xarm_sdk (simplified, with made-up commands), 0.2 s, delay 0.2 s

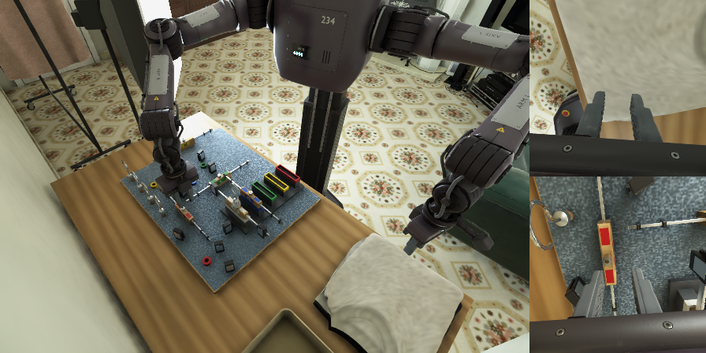R 554 -208 852, 0 3 -100, -96 29 1, 30. L 428 431 926, 0 0 -100, 85 -53 0, 28. Base. Camera 913 281 1542, -60 -34 -73, -49 87 0
right.set_servo_cartesian([554.1, -207.6, 851.7, 179.6, 1.8, -106.7])
right.set_gripper_position(233)
left.set_servo_cartesian([427.6, 431.5, 926.0, 180.0, 0.2, 58.0])
left.set_gripper_position(218)
base.move(0.0, 0.0, 0.0)

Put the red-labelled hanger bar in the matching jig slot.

right.set_servo_cartesian([564.9, -217.9, 837.0, 180.2, 0.1, -106.7])
left.set_servo_cartesian([427.4, 431.4, 926.0, 180.0, 0.2, 58.0])
